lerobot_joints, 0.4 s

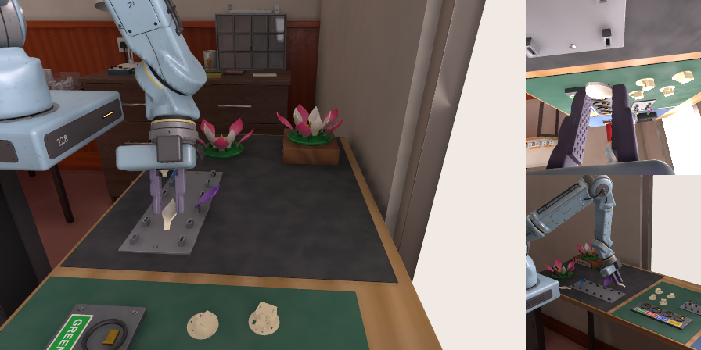R joints 41 53 28 126 -121 55 144, 454 -214 74, 8 -48 -88, 99 16 1, 21. Torso joints 568. Camera 609 -618 324, -6 90 -44, 100 7 0
{"j1.pos": 40.6, "j2.pos": 52.6, "j3.pos": 28.3, "j4.pos": 126.2, "j5.pos": -120.5, "j6.pos": 55.4, "j7.pos": 144.5, "grip.pos": 29, "t1.pos": 568.5}

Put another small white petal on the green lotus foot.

{"j1.pos": 42.7, "j2.pos": 47.0, "j3.pos": 39.8, "j4.pos": 125.5, "j5.pos": -92.8, "j6.pos": 52.9, "j7.pos": 139.0, "grip.pos": 18, "t1.pos": 568.4}
